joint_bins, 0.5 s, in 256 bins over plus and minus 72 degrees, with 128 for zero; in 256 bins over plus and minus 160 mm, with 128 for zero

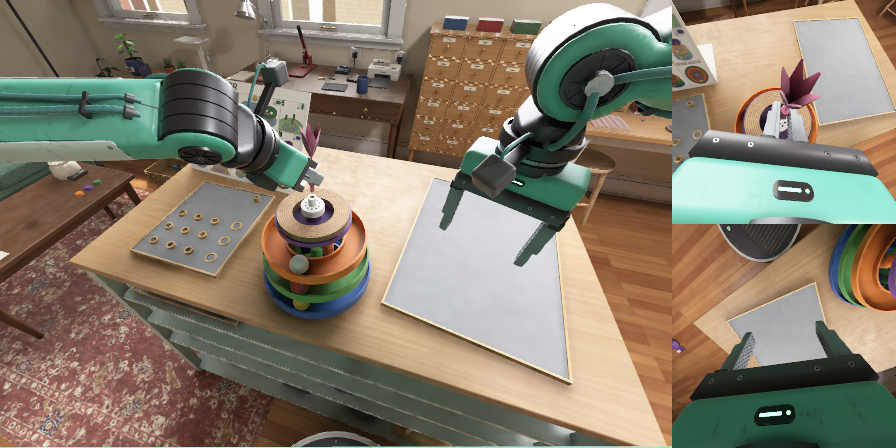R joints 147 48 -122 132 -55 78 109, 382 -198 283, 1 0 -100, 63 78 0, 90. L joints 112 42 -94 129 74 -58 51, 520 40 285, 52 -47 -71, -69 -72 -3, 11. Torso joints 626. Base. Camera 136 0 559, 70 0 -71, 0 -100 0

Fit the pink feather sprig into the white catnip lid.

128 128 128 128 128 128 128 209 124 130 127 128 125 131 128 24 128 128 128 128
